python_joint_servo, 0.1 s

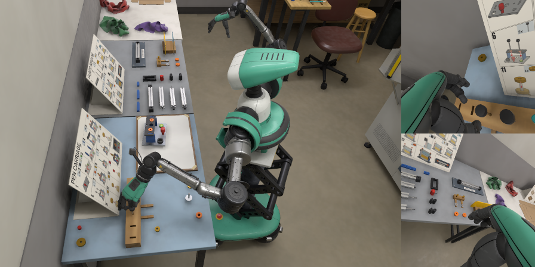R joints 124 93 -68 105 -87 98 -168, 404 -459 329, 0 1 -100, 100 0 0, 96, tips 15 -12 123, 21 106 124, 4 106 125, -13 107 122, -28 104 102. L joints 111 111 -91 115 55 -87 70, 363 605 128, 1 0 -100, -36 -93 0, 53, tips 15 -19 124, 24 -102 125, 6 -72 125, -10 -40 66, -22 -39 59. Torso joints 198. Base. Camera -90 1158 1286, 22 -64 -73, -92 -38 6
right.servo_j([2.158, 1.628, -1.194, 1.832, -1.515, 1.703, -2.927])
right.gripper.move(0.096)
right.move_thumb(0.015, -0.012, 0.123)
right.move_index(0.021, 0.106, 0.124)
right.move_middle(0.004, 0.106, 0.125)
right.move_ring(-0.013, 0.107, 0.122)
right.move_little(-0.028, 0.104, 0.102)
left.servo_j([1.940, 1.940, -1.584, 2.001, 0.967, -1.524, 1.221])
left.gripper.move(0.053)
left.move_thumb(0.015, -0.019, 0.124)
left.move_index(0.024, -0.102, 0.125)
left.move_middle(0.006, -0.072, 0.125)
left.move_ring(-0.010, -0.040, 0.066)
left.move_little(-0.022, -0.039, 0.059)
torso.move(0.198)
base.move(0.000, 0.000, 0.000)

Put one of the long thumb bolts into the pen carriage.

right.servo_j([2.158, 1.628, -1.194, 1.831, -1.515, 1.702, -2.928])
left.servo_j([1.923, 1.935, -1.604, 1.997, 0.944, -1.523, 1.279])
left.gripper.move(0.049)
left.move_thumb(0.015, -0.021, 0.124)
left.move_index(0.024, -0.094, 0.125)
left.move_middle(0.007, -0.073, 0.125)
left.move_little(-0.021, -0.039, 0.060)
base.move(0.000, 0.000, -0.001)
